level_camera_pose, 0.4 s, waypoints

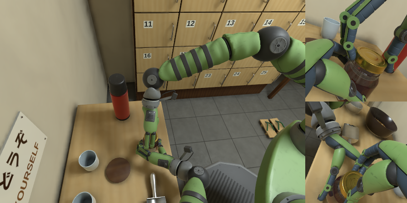R 24 622 306, 0 100 0, -13 0 -99, 59, tips 15 6 146, 23 79 144, 6 79 144. L 28 689 307, -25 53 81, 97 14 21, 69, tips 14 1 148, 23 -82 144, 6 -83 144. Camera 720, 4 78 62, 100 -5 0
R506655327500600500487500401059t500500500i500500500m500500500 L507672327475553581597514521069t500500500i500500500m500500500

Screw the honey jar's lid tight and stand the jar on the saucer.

R506656327500600500461500408044t502539501i497473493m500485496 L507673327475553581597514521053t501471502i498525495m499514496
